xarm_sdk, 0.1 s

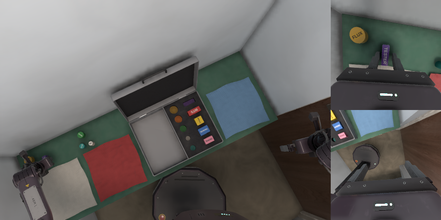R 388 -327 1134, 0 0 -100, 26 -97 0, 110. L 296 754 830, 22 13 -97, 51 -86 0, 35. Base. Camera 335 175 2110, 18 0 -98, 2 -100 0
right.set_servo_cartesian([388.0, -327.0, 1134.3, -179.9, 0.1, 15.0])
right.set_gripper_position(850)
left.set_servo_cartesian([296.2, 753.8, 829.8, -180.0, -14.8, 30.9])
left.set_gripper_position(274)
base.move(0.0, 0.0, 0.0)

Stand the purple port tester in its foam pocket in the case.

right.set_servo_cartesian([388.1, -327.1, 1134.2, -180.0, 0.1, 15.0])
left.set_servo_cartesian([296.0, 753.7, 830.5, -180.3, -15.2, 31.0])
left.set_gripper_position(251)
base.move(-0.1, -0.1, 0.0)
